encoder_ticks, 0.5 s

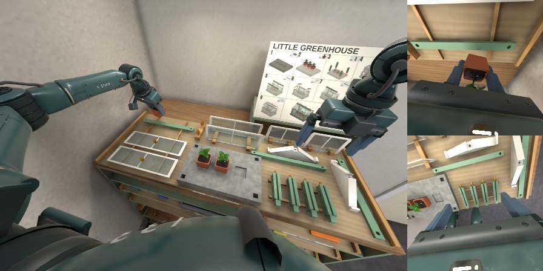R joints 105 51 -94 107 -79 94 -123, 437 -216 209, 1 0 -100, 0 -100 0, 110. L joints 85 56 -90 73 -92 65 3, 601 391 99, 34 -9 -94, 25 97 0, 47. Torso joints 408. Base. Camera 108 23 490, 69 20 -70, 27 -96 0
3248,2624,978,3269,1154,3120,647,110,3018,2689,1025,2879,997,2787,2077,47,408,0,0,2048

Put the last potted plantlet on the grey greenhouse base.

3250,2624,979,3268,1156,3122,646,110,3064,2689,1007,3123,1013,2820,2058,37,407,0,0,2048
